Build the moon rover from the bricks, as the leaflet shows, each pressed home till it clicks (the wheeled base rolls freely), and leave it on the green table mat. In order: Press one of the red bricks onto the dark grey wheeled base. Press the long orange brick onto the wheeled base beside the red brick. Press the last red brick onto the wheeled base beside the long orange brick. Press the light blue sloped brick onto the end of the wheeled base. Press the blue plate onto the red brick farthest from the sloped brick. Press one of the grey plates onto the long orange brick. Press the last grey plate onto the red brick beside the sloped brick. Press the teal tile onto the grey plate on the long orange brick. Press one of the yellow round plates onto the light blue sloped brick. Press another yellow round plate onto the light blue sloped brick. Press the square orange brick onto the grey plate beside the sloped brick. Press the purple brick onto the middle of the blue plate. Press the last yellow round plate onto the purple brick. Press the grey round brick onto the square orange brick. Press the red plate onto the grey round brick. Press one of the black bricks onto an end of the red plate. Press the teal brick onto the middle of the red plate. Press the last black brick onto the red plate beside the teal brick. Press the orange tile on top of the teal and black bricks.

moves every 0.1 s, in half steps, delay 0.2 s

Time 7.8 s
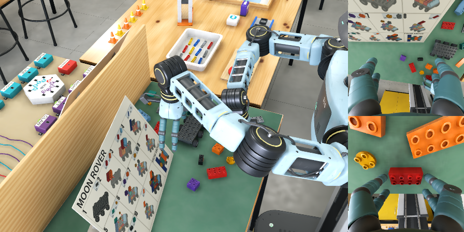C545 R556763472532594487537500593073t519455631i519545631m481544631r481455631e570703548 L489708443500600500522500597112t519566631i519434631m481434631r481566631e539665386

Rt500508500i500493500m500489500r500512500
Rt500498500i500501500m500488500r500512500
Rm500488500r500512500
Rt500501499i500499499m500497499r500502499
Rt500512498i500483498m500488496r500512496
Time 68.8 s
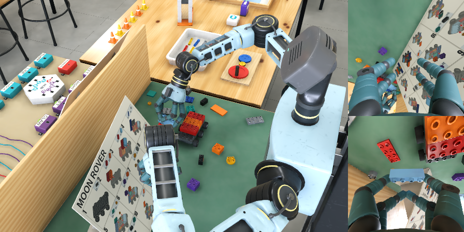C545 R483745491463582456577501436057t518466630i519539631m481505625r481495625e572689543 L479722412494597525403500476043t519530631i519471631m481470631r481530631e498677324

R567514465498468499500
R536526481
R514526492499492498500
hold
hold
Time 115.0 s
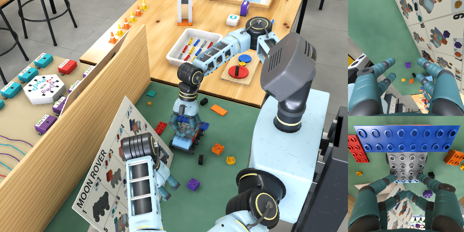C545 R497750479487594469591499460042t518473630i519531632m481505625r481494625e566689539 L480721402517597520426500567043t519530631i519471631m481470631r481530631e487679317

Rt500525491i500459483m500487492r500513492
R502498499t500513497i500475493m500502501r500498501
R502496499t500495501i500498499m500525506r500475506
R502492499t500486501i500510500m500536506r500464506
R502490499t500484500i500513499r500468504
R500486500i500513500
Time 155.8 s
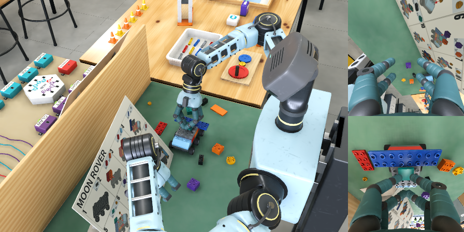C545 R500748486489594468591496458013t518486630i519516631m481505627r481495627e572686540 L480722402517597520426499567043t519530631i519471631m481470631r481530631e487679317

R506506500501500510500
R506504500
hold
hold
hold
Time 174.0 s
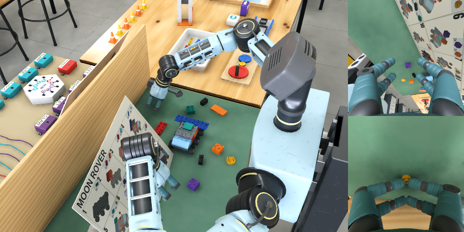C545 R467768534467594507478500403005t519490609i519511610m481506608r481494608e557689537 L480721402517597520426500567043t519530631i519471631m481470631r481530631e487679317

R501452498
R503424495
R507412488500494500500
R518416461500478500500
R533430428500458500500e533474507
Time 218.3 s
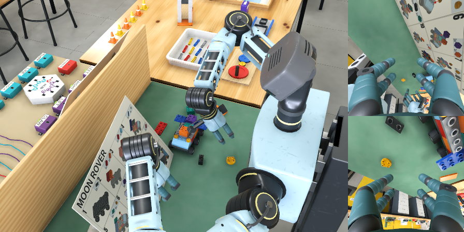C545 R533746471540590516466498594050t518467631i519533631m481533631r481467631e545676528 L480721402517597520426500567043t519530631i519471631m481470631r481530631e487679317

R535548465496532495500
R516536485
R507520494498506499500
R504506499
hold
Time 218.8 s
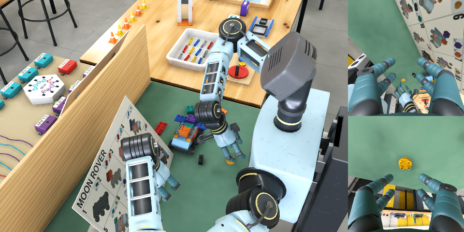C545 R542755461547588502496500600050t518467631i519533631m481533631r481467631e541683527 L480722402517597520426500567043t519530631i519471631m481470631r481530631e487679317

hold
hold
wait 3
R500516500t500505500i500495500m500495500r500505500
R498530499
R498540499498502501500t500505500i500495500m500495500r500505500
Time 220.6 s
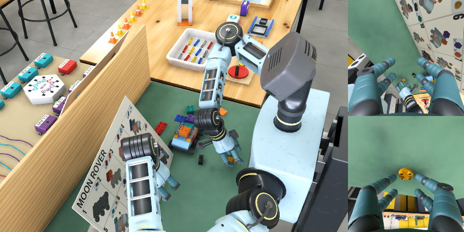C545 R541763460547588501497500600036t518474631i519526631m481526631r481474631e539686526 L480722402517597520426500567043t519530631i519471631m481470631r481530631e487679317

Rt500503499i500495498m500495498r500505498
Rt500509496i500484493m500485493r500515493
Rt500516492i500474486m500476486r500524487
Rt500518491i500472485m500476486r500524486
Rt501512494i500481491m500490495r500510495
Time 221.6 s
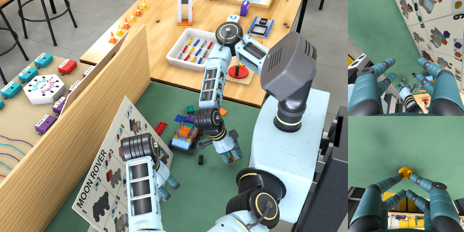C545 R541763460547588501497500600013t519485630i519515631m481506627r481494627e539686526 L480722402517597520426500567043t519530631i519471631m481470631r481530631e487679317

hold
R501474504500504500500
R494452508500512500500
R479438521500538500500
R465444535500564500500t500512495i500481491m500490495r500509495
R452452548500586500500t500514494i500478489m500487493r500513493
R447460555500594500500t500516493i500474487m500484491r500516491
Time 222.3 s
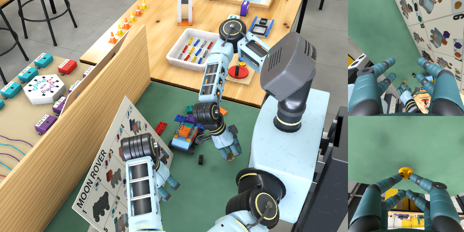C545 R539755462547588496509500600013t519485630i519515631m481506627r481494627e547682531 L480722402517597520426499567043t519530631i519471631m481470631r481530631e487679317

R444462556500596500500t500519491i500471484m500482488r500518489e596496534
R443464554499596498500t500521490i500468482m500479487r500521487
R441464553500596500500t500522489i500467480m500478485r500522485
R439466555502596499500
R438466558502596499500
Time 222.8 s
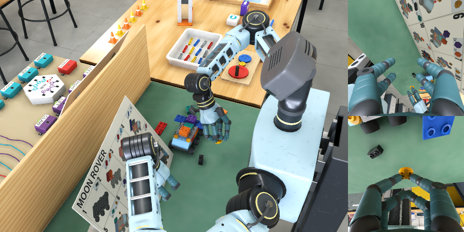C545 R527747472534588467570501572013t519485630i519515631m481505627r481494627e568682539 L480721402517597520426499567043t519530631i519471631m481470631r481530631e487679317

R438464558500598500500
R438464558500598500500
R438466558500596500500
R440474559500594500500e539502499
R444484556500588500500
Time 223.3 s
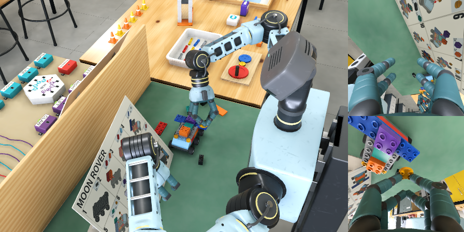C545 R513739484504588453600500509013t519485630i519515631m481505627r481495627e582685541 L480721402517597520426500567043t519530631i519471631m481470631r481530631e487679317

R460508541500564500500
R479528521502536499500
R493528506502514501500
hold
Rt499519491i500470483m500481488r500519489
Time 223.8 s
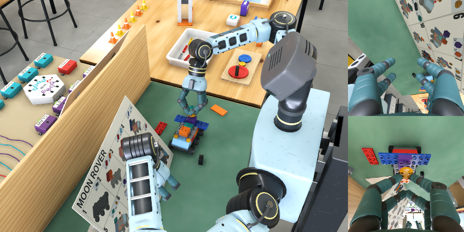C545 R503740493482588456592499461013t519485630i519515631m481505627r481495627e586686541 L480721402517597520426500567043t519530631i519471631m481470631r481530631e487679317

R504500499t500514494i500478489m500489494r500511494
R502500499500500500500t500509497i500485494m500495498r500505498
R502500499
hold
Rm500494497
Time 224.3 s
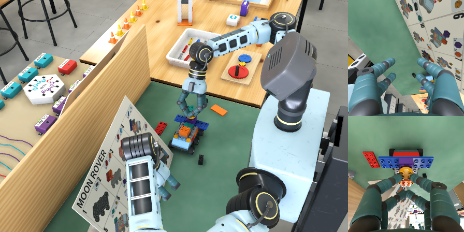C545 R503741493481588457592500460013t519485630i519515631m481505627r481494627e586686541 L480721402517597520426500567043t519530631i519471631m481470631r481530631e487679317

hold
hold
hold
hold
hold
R501498498
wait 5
R502502499
R503504497502498499500
R503506497
R503506497
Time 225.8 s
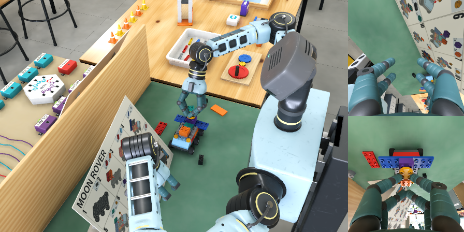C545 R503741493481588457592500460013t519485630i519515631m481506628r481494628e586686541 L480721402517597520426500567043t519530631i519471631m481470631r481530631e487679317

R502506499
R502506499
R502508499
R502508499
R502510499
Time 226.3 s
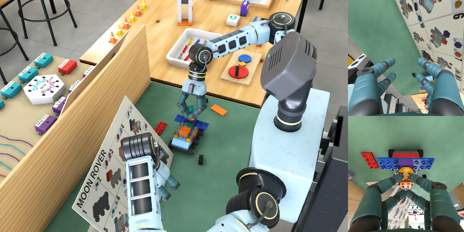C545 R503742493482589457592500461013t519485630i519515631m481506628r481494628e585686541 L480721402517597520426500567043t519530631i519471631m481470631r481530631e487679317

R501512498t500511496i500483492m500492496r500508496
R501516498t500513495i500479490m500489494r500511494
R501518498t500515493i500476488m500486492r500514492
R500518500496500495500t500518492i500473486m500483490r500517490
R500516500493500490500t500520491i500470484m500480488r500520488
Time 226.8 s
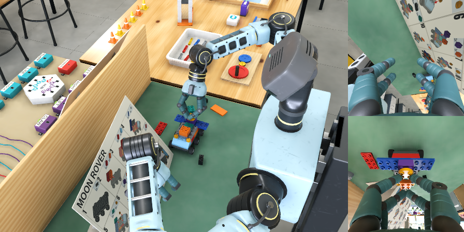C545 R503743493482589458592500461013t519485630i519515630m481505627r481494627e585686541 L480721402517597520426499567043t519530631i519471631m481470631r481530631e487679317

R500516500493500490500t500522489i500467481m500478485r500522485
hold
R504510499499500502500
R506504500503500510500
R506502500
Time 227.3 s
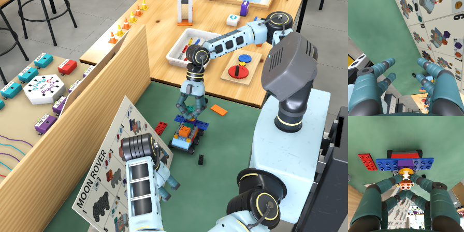C545 R503743493486589456592495461013t518485630i519515630m481505627r481495627e583686541 L480722402517597520426499567043t519530631i519471631m481470631r481530631e487679317

hold
hold
R501502498499500502500
hold
hold
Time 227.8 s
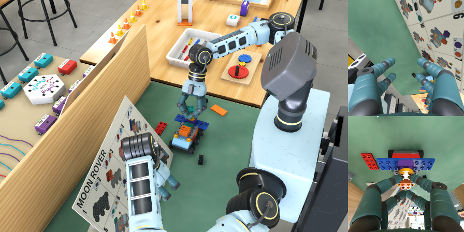C545 R503743493482589458592500461013t518485630i519515630m481505627r481495627e585686541 L480721402517597520426500567043t519530631i519471631m481470631r481530631e487679317

hold
R503504503485500505500
R504506507471498508500
R504508507473500508500
R503514503483500505500
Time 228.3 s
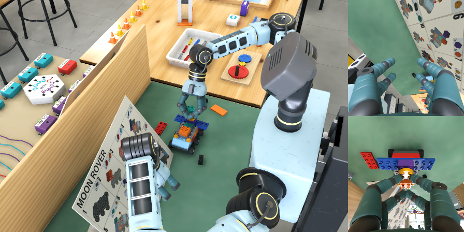C545 R503743493480586452592499461013t518486630i519515630m481505627r481495627e587688541 L480721402517597520426499567043t519530631i519471631m481470631r481530631e487679317

R500518500
R499520498
R501522498499500504500
hold
R500520500497498497500
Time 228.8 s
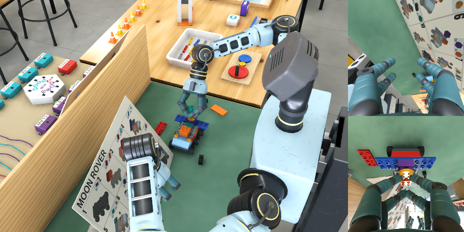C545 R503743494478582447592499461013t518486629i519515630m481505627r481495627e589689541 L480721401517597520426499567043t519530631i519471631m481470631r481530631e487679317

R498522501492498486500
R496522501492498486500
R498520499
R504512499499500502500
R506506500501500510500
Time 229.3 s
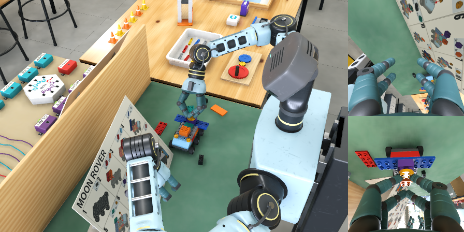C545 R503743494482582445592494461013t518486629i519516630m481505627r481495627e587688541 L480721401517597520426499567043t519530631i519471631m481470631r481530631e487679317

R506504500501500512500
hold
hold
hold
hold
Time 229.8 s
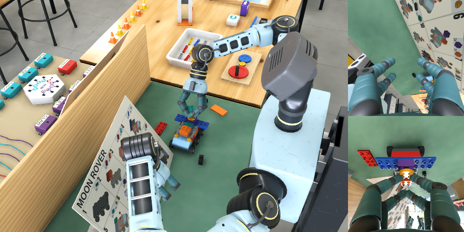C545 R503743494478582447592499461013t518486629i519515630m481505627r481495627e589689541 L480721402517597520426500567043t519530631i519471631m481470631r481530631e487679317

hold
R504506505485486506500
R507506508476476511500
R507510508476476511500
R505514503
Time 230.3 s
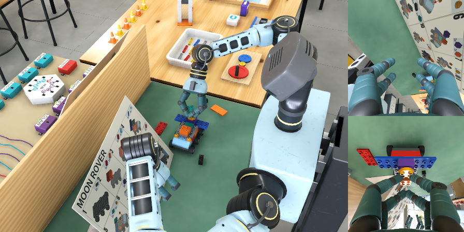C545 R504743494479579443593499464012t518487629i519515630m481505627r481495627e589690541 L480721402517597520426499567043t519530631i519471631m481470631r481530631e487679317

R501518498
R501520496
R499522496499498496500
R499520498498498494500
R502520499501498504500
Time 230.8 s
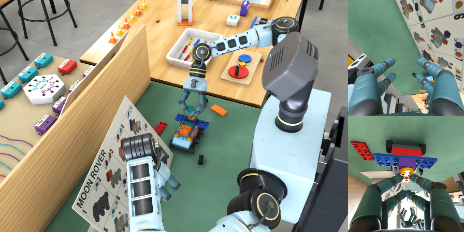C545 R504743495481574435596500472011t518487629i519515630m481505627r481495627e589691541 L480721401517597520426499567043t519530631i519471631m481470631r481530631e487679317

R506520498503498516500
hold
hold
R501514502499500498500
R497506505497500490500
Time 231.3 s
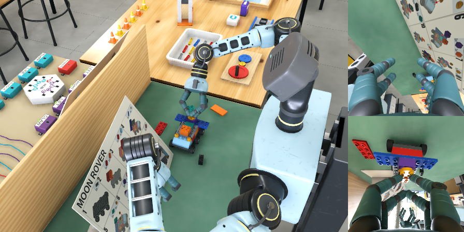C545 R504743494478573436596504472012t519486629i519514630m481505627r481495627e591691541 L481721401517597520426499567043t519530631i519471631m481470631r481530631e487679317

R497504503
hold
hold
hold
R502504499500498500500
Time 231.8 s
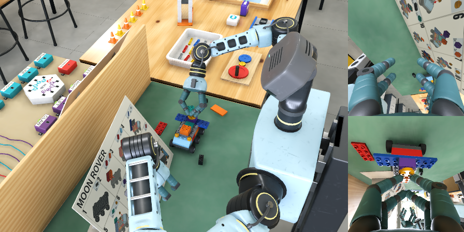C545 R504743495481573435596499472012t518487629i519515631m481505627r481495627e589691541 L480721402517597520426500567043t519530631i519471631m481470631r481530631e487679317

hold
hold
hold
R500506500495504497500
R498508501490506495500e489494499
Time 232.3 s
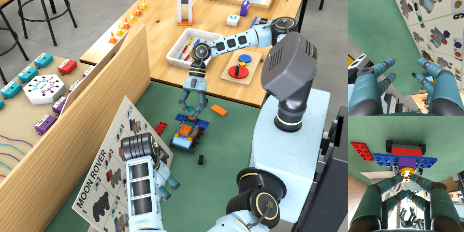C545 R504743495482573435596499472012t518487629i519515631m481505627r481495627e589691541 L480721402517597520426499567043t519530631i519471631m481470631r481530631e487679317

R498510501490506495500
R499514498
R501518498
R501520496
R501522498501500502500
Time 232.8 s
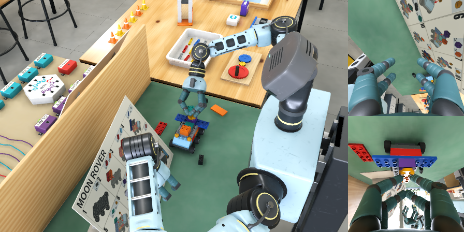C545 R504743495482571432595495469011t518487629i519515631m481505627r481495627e588690541 L480721402517597520426499567043t519530631i519471631m481470631r481530631e487679317

R501522498501500504500
R500522500499500496500
R498522501495498485500
hold
R499520498
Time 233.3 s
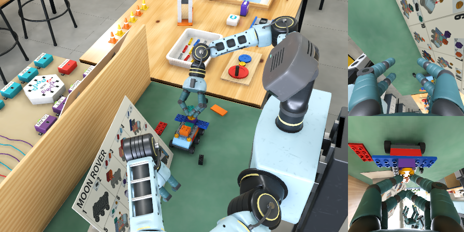C545 R504743495482571432595495469011t518487629i519515630m481505627r481495627e588690541 L480721401517597520426499567043t519530631i519471631m481470631r481530631e487679317

R504510499501500504500
R507500502503500512500
R507500502
hold
R504500499
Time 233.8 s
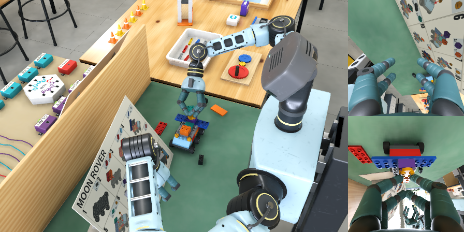C545 R504743495483571432595493469012t518487629i519515631m481505627r481495627e587690541 L480722402517597520426500567043t519530631i519471631m481470631r481530631e487679317

hold
hold
hold
hold
R501500498501500502500
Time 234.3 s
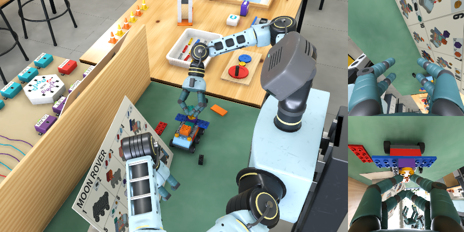C545 R504743495483571432595494470012t518487629i519515631m481505627r481495627e588690541 L480721402517597520426500567043t519530631i519471631m481470631r481530631e487679317

Rt500517492i500470483m500481488r500519488
R501498498500500500500t500505498i500484493m500496497r500505497
R502496499t500490501i500505499m500516503r500485503
R502494499t500483502i500515500m500525504r500476504
R502492499t501481503i500517501
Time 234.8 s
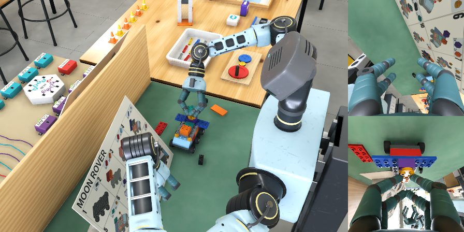C545 R504743495483571432595494470013t518486629i519515630m481507627r481493627e588690541 L480721402517597520426500567043t519530631i519471631m481470631r481530631e487679317

R502490499t500489501i500513501
R499480498500502500500t500497500i500505500
R498462499502504499500i500501500
R478456496508516498500t500501500
R446470495517540493500
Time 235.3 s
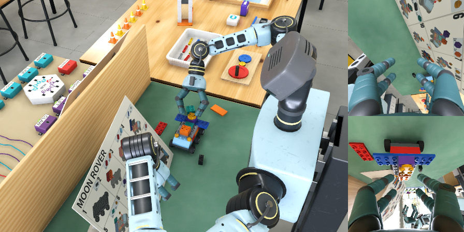C545 R504740495483571432595494469045t518469631i519530631m481529631r481471631e589690541 L480721402517597520426500567043t519530631i519471631m481470631r481530631e487679317

R415494494526562488500
R394514494531576485500
R386526494532582482500e396442487
R384530495529584479500e378430474
R384534497526584476500
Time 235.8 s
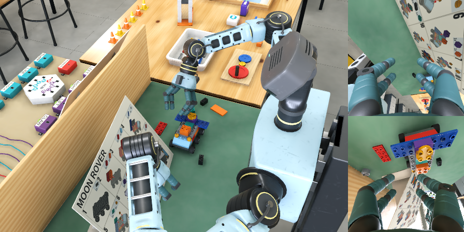C545 R486738495467583456574494433044t518470631i519530631m481530631r481471631e578683540 L480721402517597519426500567043t519530631i519471631m481470631r481530631e487679317

R383534499523586472500
R382534503520586469500
R383536505518586468500
R387538506513584467500
R392544507509582466500
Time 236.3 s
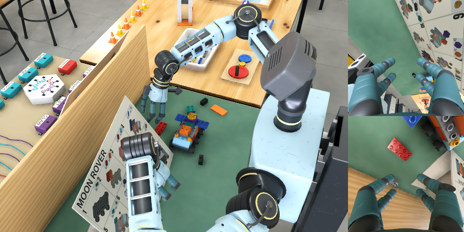C545 R464745496470594487528495404044t518470631i519530631m481530631r481471631e553672532 L480721402517597519426500567043t519530631i519471631m481470631r481530631e487679317

R411546503504570472500
R444550500503546482500
R474544497502524493500
R494528500
hold
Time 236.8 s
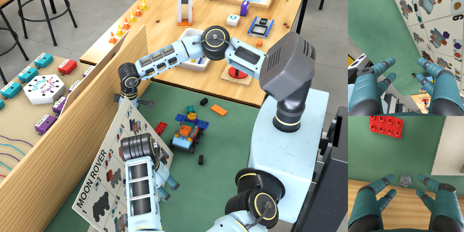C545 R446755497489599502479499402044t518470631i519530631m481530631r481471631e526679511 L480722402517597520426500567043t519530631i519471631m481470631r481530631e487679317

hold
hold
hold
hold
hold
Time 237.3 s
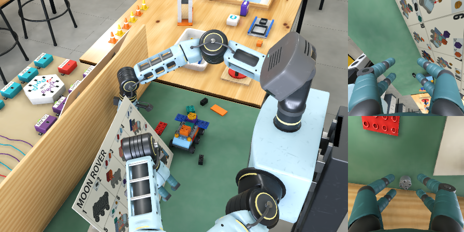C545 R445757497488599503477500403044t518470631i519530631m481530631r481471631e524681509 L480721402517597520426499567043t519530631i519471631m481470631r481530631e487679317

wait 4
R504500501
R505500503
hold
hold
hold
R504510501
R506520500
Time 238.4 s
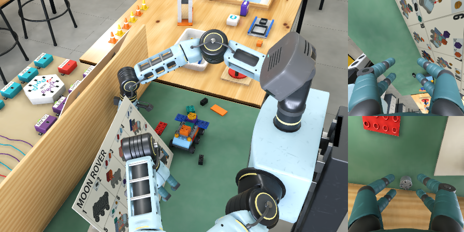C545 R445758498488599503477500403044t518470631i519530631m481530631r481471631e525681509 L480722402517597520426500567043t519530631i519471631m481470631r481530631e487679317

R509528502
R507528502
R506524500
R504520501
R504512499
